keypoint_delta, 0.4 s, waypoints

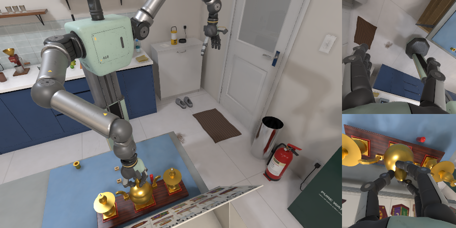R -170 705 415, 2 100 5, 76 -5 64, 24, tips 0 -18 144, 23 2 144, 0 24 146, -23 2 145. L 228 388 1106, 0 100 0, -68 0 -74, 126, tips 0 76 145, 23 -74 147, 0 -74 147, -23 -74 147. Base. Camera 906, -2 63 78, 100 3 0

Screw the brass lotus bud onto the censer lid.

R496501508512500525502501460t500507498i500500499m500489497r500500500 L500501500 B500500500
